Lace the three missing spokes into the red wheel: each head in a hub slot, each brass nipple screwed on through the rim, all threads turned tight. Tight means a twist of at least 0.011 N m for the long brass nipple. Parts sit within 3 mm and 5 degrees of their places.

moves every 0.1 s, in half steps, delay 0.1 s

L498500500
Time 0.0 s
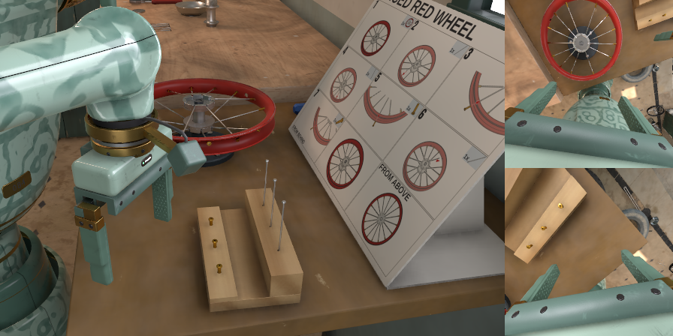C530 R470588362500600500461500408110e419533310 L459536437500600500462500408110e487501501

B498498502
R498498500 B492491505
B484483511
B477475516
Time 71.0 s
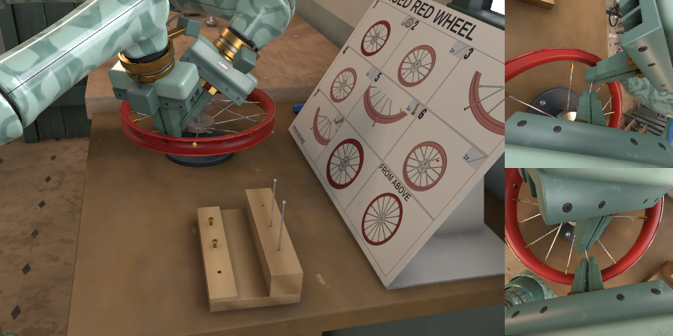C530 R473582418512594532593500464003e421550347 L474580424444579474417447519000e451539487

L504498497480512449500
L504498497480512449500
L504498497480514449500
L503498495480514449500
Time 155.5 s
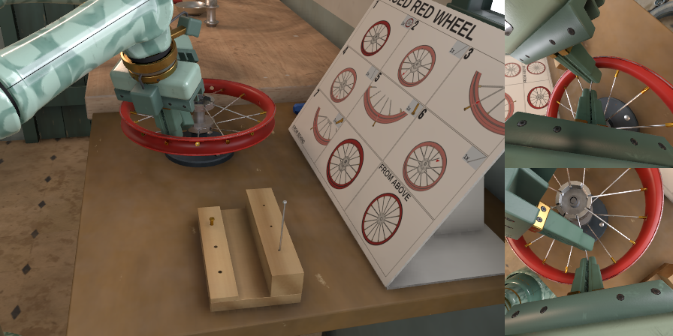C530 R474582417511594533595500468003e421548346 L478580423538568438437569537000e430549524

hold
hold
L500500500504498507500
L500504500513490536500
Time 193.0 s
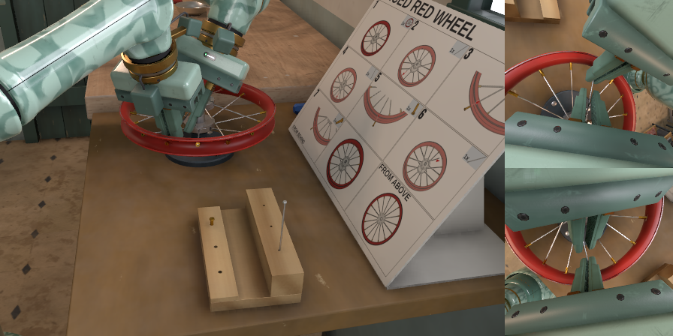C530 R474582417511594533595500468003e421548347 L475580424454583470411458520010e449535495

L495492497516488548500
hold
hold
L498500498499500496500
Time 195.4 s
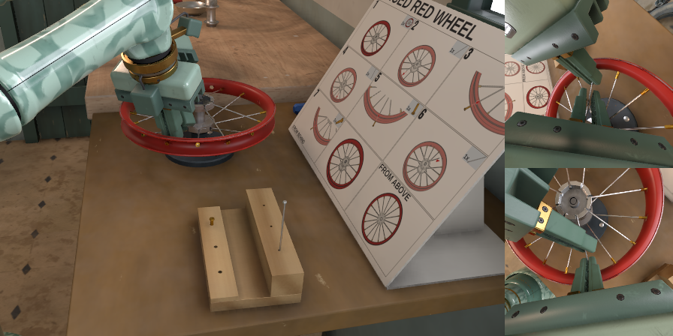C530 R474582417512594533595500468003e421548346 L478580423537571439434565536010e431545524

L493504504533478593500
L489500504537476605500
L486498503538476609500
L486496503538476607500
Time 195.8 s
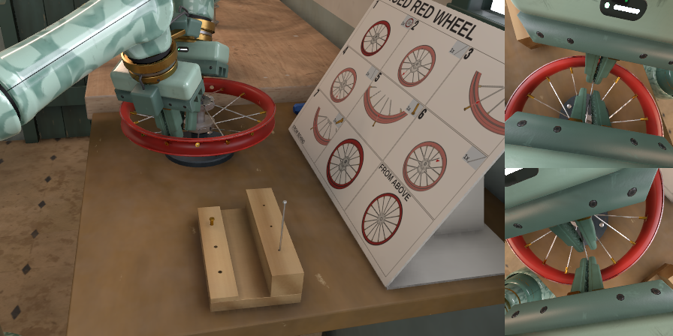C530 R474582417512594533595500468003e421548347 L477581424486591461405498531010e443537508

L488494500534478597500
L492492500528482580500
L496494499517488545500
hold
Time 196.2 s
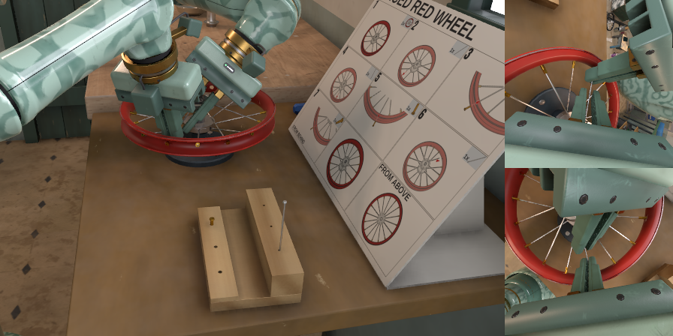C530 R474582417511594533595500468003e421548347 L475579424435571473425435510010e452535483

L496500501500500502500
hold
hold
L500500500502500500490
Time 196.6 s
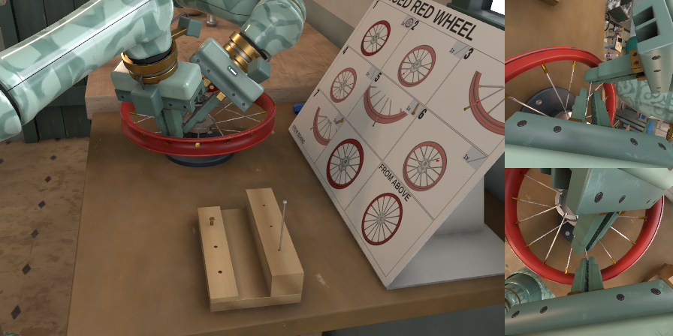C530 R474582417511594533595500468003e421548347 L475579424433569473427433509010e452535480

hold
hold
hold
L498500498500500498500
L500500498495504487500
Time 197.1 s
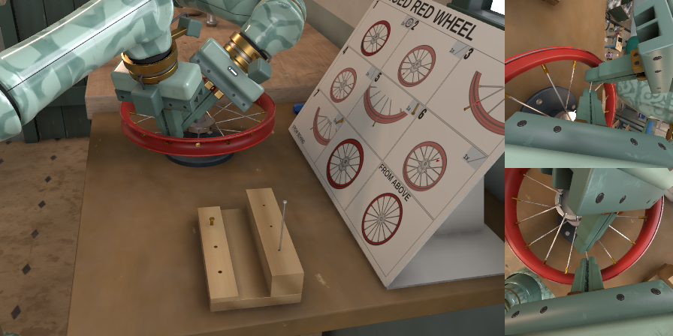C530 R474582417512594533595500468003e421548347 L475579424433569473427433509000e452535479

L500502498491508473500
L502502498486510460500
L502502498482512453500
L504502497481512449500
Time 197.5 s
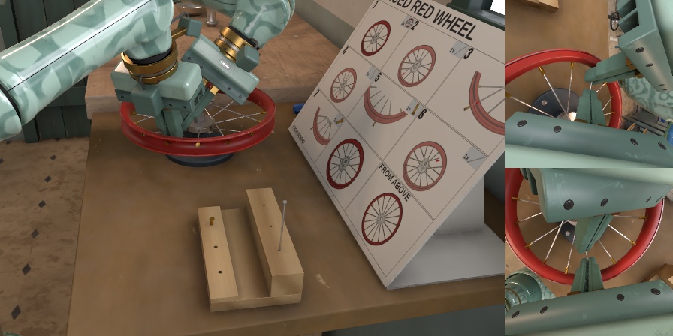C530 R474582417511594533595500468003e421548347 L475580424445579472416448516000e451534487

L504502497481512449500
L504502497481512449500
L504500497481512449500
L504500497481512449500
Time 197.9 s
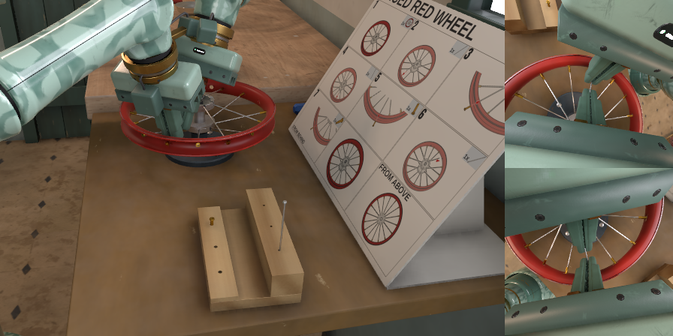C530 R474582417511594533595500468003e421548347 L476580424476590464405487528000e446535502

L503500495481512449500
L503500495481514449500
L503500495481514449500
L503500495481512449500
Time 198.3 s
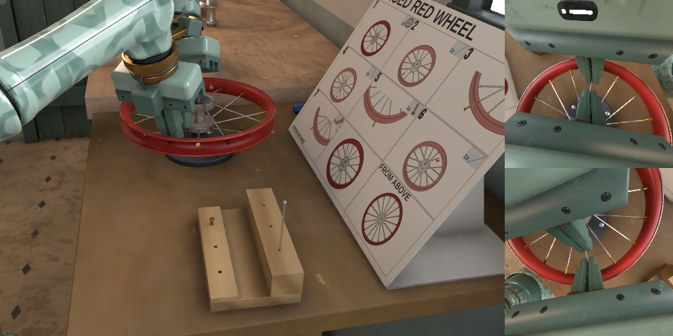C530 R474582417511594533595500468003e421548347 L477580423509588453411528536000e440539514

L503498495480512451500
L503498495483510458500
L501498496487508468510
L501500496493504483500
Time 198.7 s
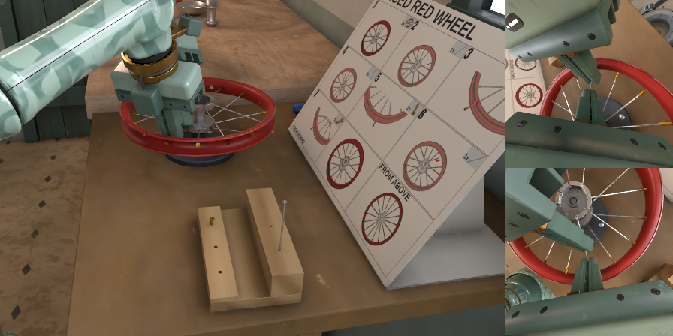C530 R474582417512594533595500468003e421548347 L478579423534573440431562537000e432543523

hold
L500500500500500500500
L500500500503498505500
L498504502513492534500e527478472
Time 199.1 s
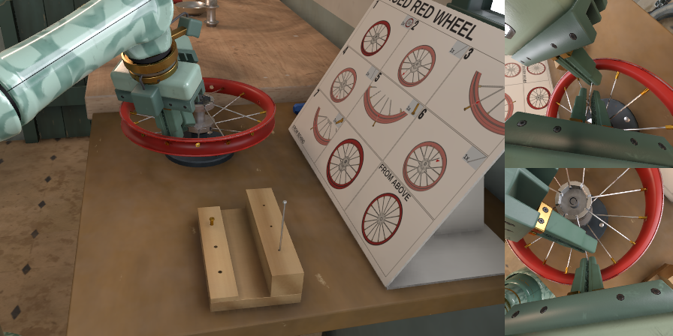C530 R474582417511594533595500468003e421548347 L478579423538568437437569536010e430544524

L496506503526484566500
L495502503535478591500
L488500502539476604500
L486498503539476611500
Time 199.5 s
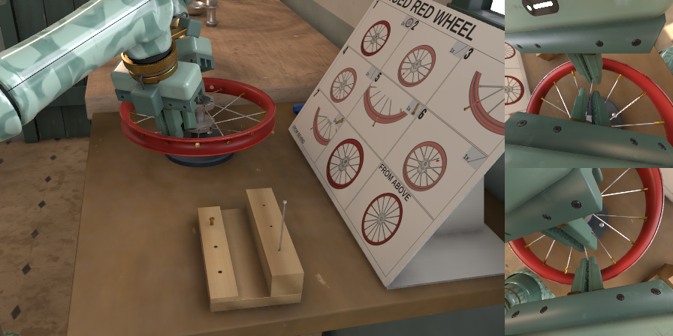C530 R474582417512594533595500468003e421548347 L478581424510587452412530536010e439539514

L486496501538476607500
L488492500534478595500
L492490500528482580490
L496494499516488548500
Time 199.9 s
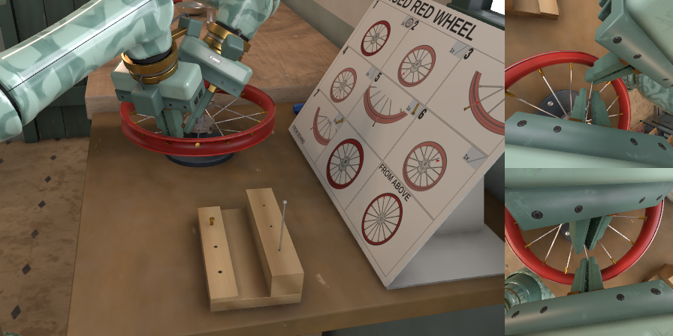C530 R474582417511594533595500468003e421548347 L475580424448580471415451518010e450534489

L497496496
hold
L498500498499500496500
L500500498495504487500
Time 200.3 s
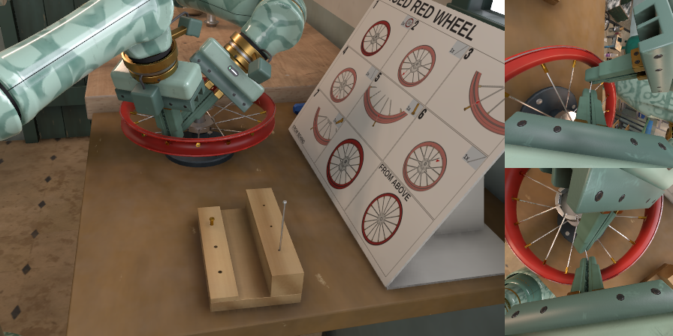C530 R474582417512594533595500468003e421548347 L475579424433569473427432509000e452535479

L500502498491506473500
L502502498486510460500
L502502498484512450500
L503502495481512447500
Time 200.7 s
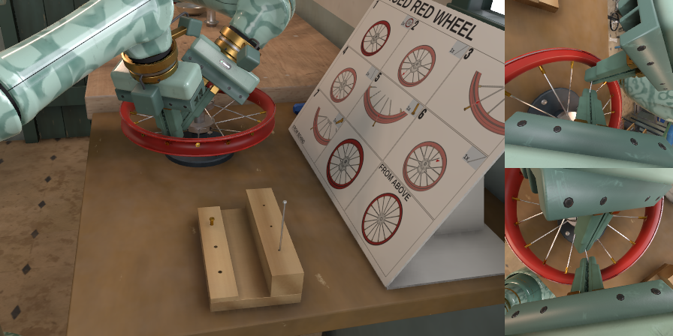C530 R474582417511594533595500468003e421548347 L475580424445579472417447516000e451534487

L503502495481512449500
L503502495481512449500
L503500495481512449500
L503500495481514449500
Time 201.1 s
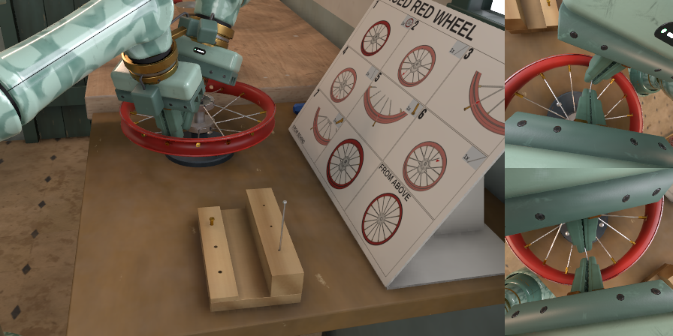C530 R474582417512594533595500468003e421548347 L476580424477590464405487528000e446535502

L503500495481514449500
L503500493480512449500
L503498493480512449500
L503500493481512449500
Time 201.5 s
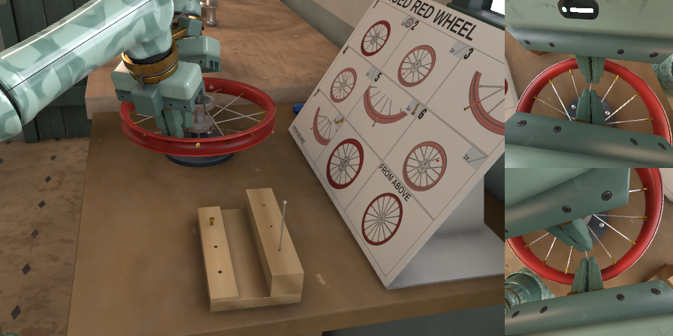C530 R474582417511594533595500468003e421548346 L477580424509588453411528536000e440538514

L503498493481512449500
L501498494483512456500
L501498494487508468510e477510525
L501500494493504483500
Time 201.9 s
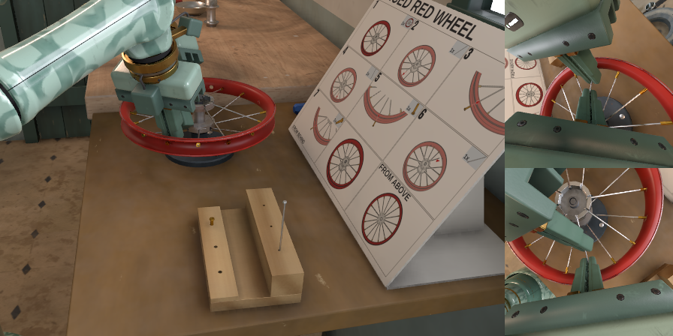C530 R474582417511594533595500468003e421548346 L478579423534573441431563537000e432543523

L500502498500500500500
L498504502513492534500
L499504504526484568500
L495504503533480591500
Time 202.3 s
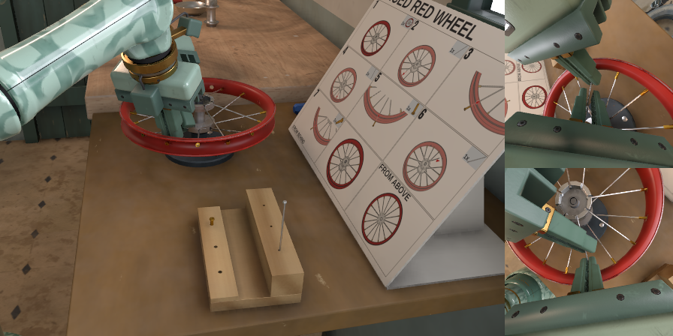C530 R474582417512594533595500468003e421548346 L478580423533574441429561537010e433542522

L489502504537476605500
L486498503540476608500
L486494501538476607500
L488492500534478597500
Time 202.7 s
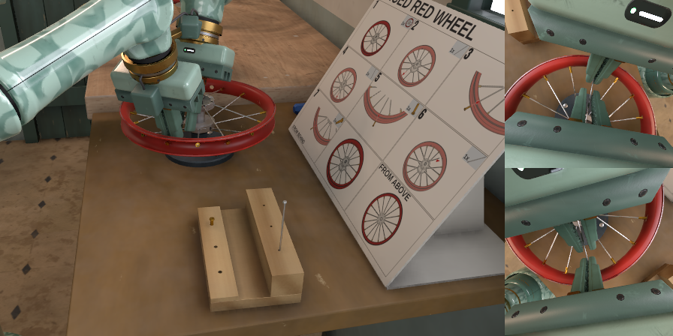C530 R474582417512594533595500468003e421548347 L476581424477590464405488529010e446536502

L492492500529480582490
L495492497518488547500
L498498498507496513500
L500500498495504487500
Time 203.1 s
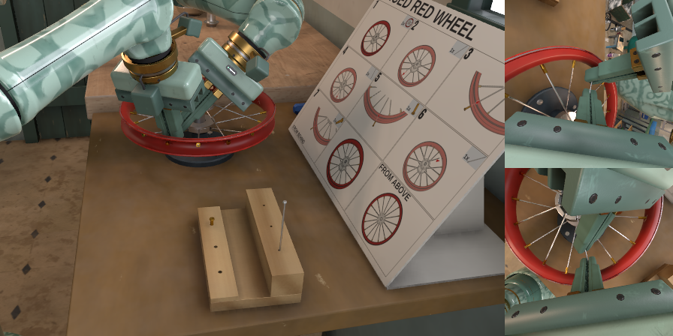C530 R474582417512594533595500468003e421548347 L475579424433569473426433510000e452535480

L500500498490506471500
L502502498488510460500
L504500497484512452500
L504500497481512449500
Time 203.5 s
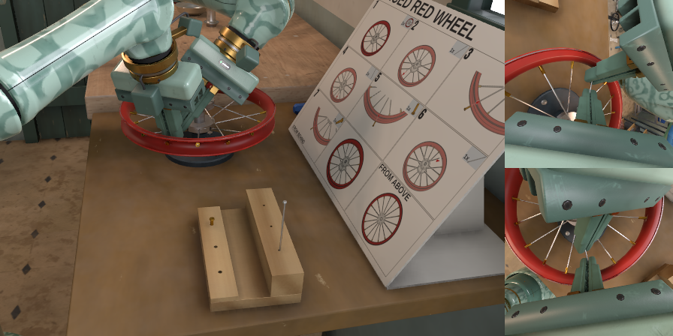C530 R474582417511594533595500468003e421548347 L475580424445579472416448516000e451534487

L504500497481512449500
L504500497481514449500
L503500495481514449500
L503498495481512449500
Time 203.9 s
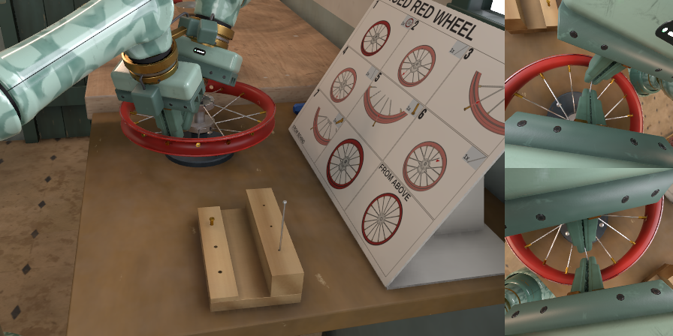C530 R474582417511594533595500468003e421548347 L476580424476590464405486529000e446535502

L503498495481512449500
L503498495481512449500
L503498495481512449500
L503498495481514449500e465514550
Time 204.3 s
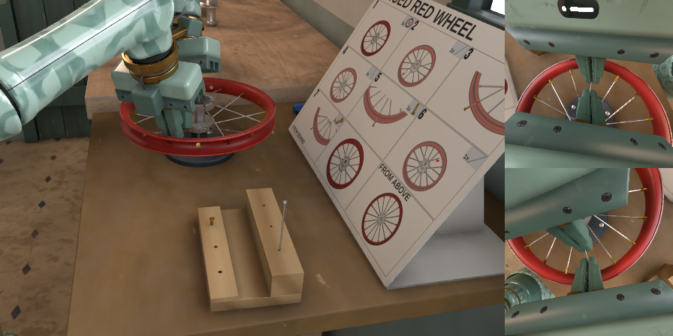C530 R474582417511594533595500468003e421548347 L477580424508588453411528536000e440538514

L503498495481512449500
L501498496483510456500
L501498496487508468510
L499498496493504483500
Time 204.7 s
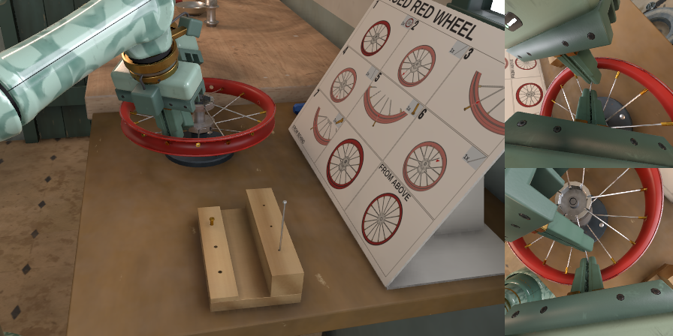C530 R474582417511594533595500468003e421548346 L478580423535573441431563537000e432542523

hold
L500500498
hold
hold
L498502502513492534500
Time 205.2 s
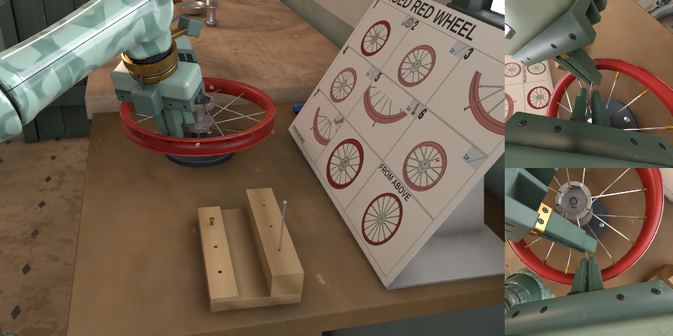C530 R474582417511594533595500468003e421548347 L478580423539568438437569536010e431543524

L497504505527484572500
L493504504535478595500
L488502502539476604500
L486498503538476609500
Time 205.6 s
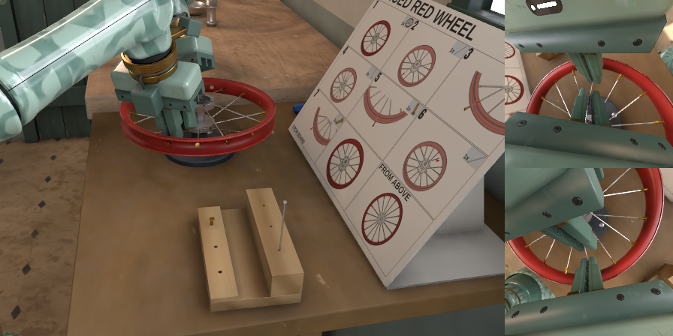C530 R474582417512594533595500468003e421548347 L477581424510587452411529536010e439538514

L486494501538476607500
L488492500534478597500
L491490498528480580490
L495492497516488548500
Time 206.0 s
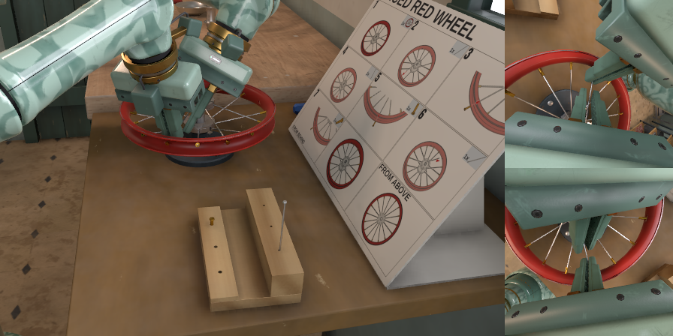C530 R474582417511594533595500468003e421548347 L475580424447580471415450517010e450534489

hold
hold
L500498498499500496500
L500498498497504486500
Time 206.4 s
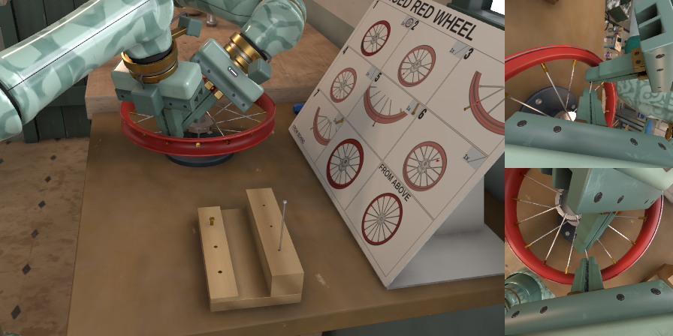C530 R474582417512594533595500468003e421548347 L475579424433569473427432509000e452535480

L502500498491506473500
L502500498485510458500
L504500497484512450500
L504500497481512447500
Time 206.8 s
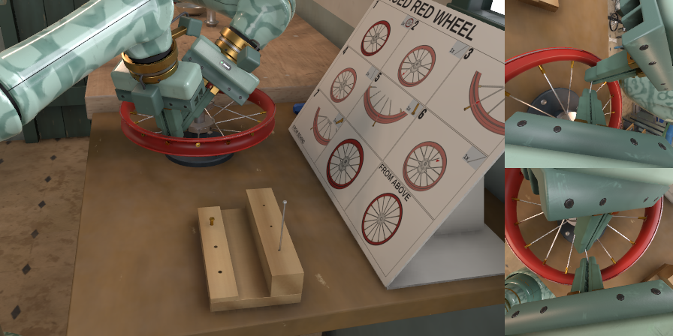C530 R474582417511594533595500468003e421548346 L475580424445579472417447516000e451534487

L503498495481512447500
L503498495483512448500
L503498495481514449500
L503498495481514449500
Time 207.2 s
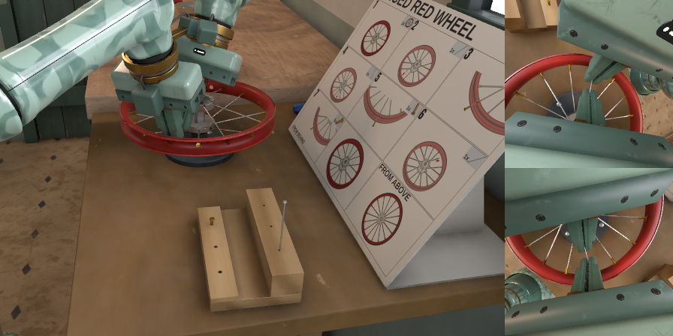C530 R474582417511594533595500468003e421548346 L476580424476590464405486528000e446535502

L503496495481512449500e470506555
L503496495481512449500
L503496495481512449500
L503496495481512449500
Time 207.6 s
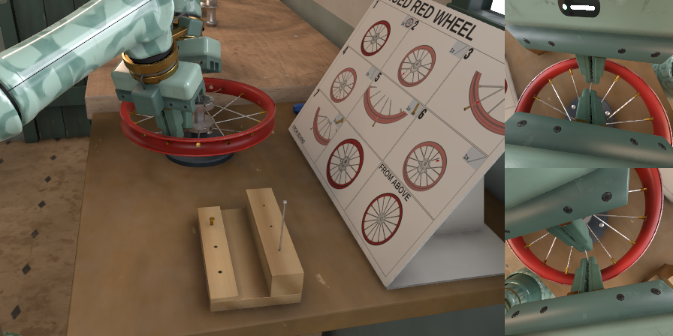C530 R474582417511594533595500468003e421548347 L477580424508588453411528536000e440537514

L501496496481512449500
L501496494483510456500
L499496494487508468510
L499498496493506483500
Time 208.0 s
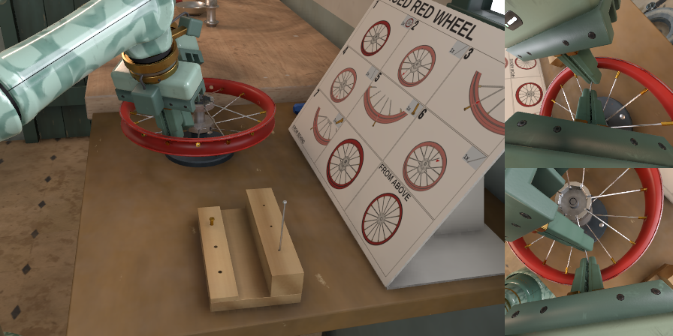C530 R474582417512594533595500468003e421548346 L478580423535573441431562536000e432541523

L497498496
hold
L500502500503498505500
L500504502513490534500
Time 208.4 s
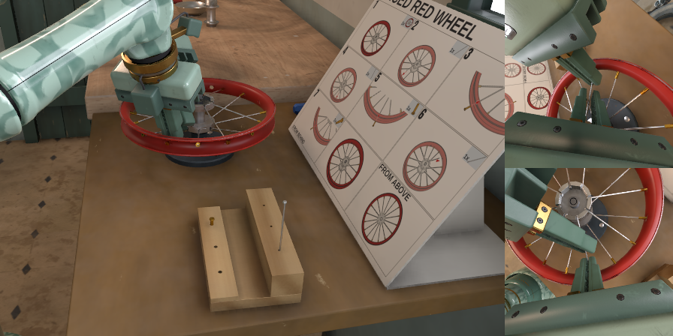C530 R474582417512594533595500468003e421548347 L478579423538568437437569536010e431543525

L496506503526482568500
L493504504535480591500e563456418
L488502502537478605500
L488496502538474609500
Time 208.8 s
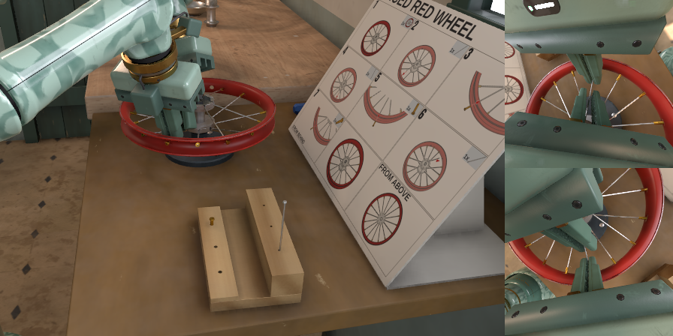C530 R474582417512594533595500468003e421548347 L477581424510587452411530536010e439537514

L486494501538474609500
L488492500534478597500
L492492500528482580490
L496494499517488545500
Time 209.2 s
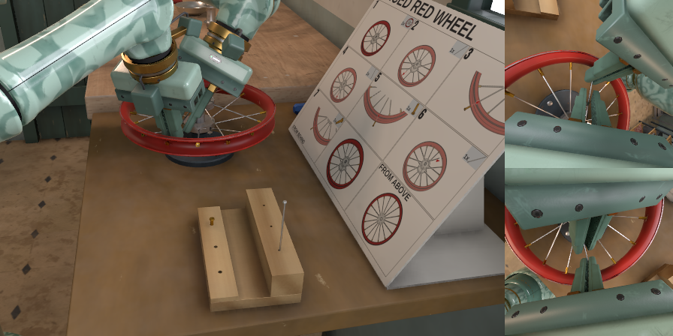C530 R474582417511594533595500468003e421548347 L475580424447580471415450517010e450533489

L498496498505496515500
L498498498500500502500
L498498498500500498500
L500500498497504486500
